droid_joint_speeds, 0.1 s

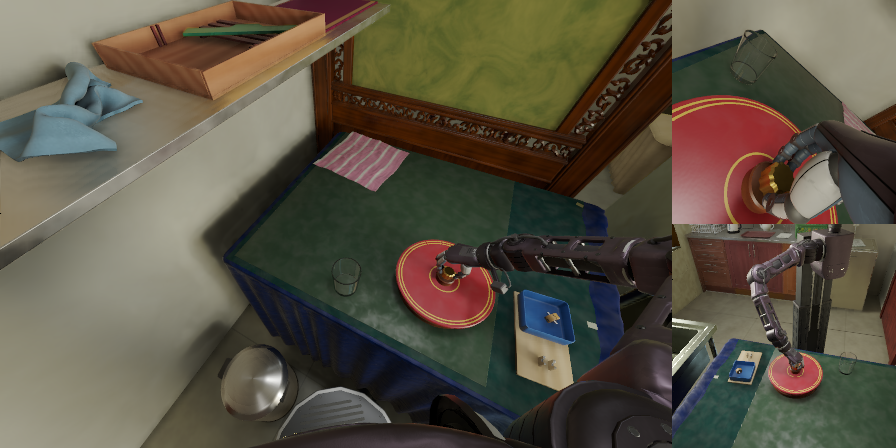R joints 78 72 -129 85 -20 19 86, 406 -367 98, -1 -1 -100, 71 70 -1, 25, tips 12 20 104, 21 58 105, 5 57 104, -8 33 49, -18 33 44. Torso joints 824. Base. Camera 125 -15 725, 62 -9 -78, -15 -99 0

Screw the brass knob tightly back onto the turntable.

[0.45, -0.08, -0.70, 0.76, 1.03, -1.96, 0.74, 0.87, 0.000, 0.000, 0.000, 0.000, 0.000, 0.000, 0.000, 0.000, 0.000, 0.000, 0.000, 0.000, -0.003, 0.011, -0.005, 0.001, 0.000, 0.000, 0.00]
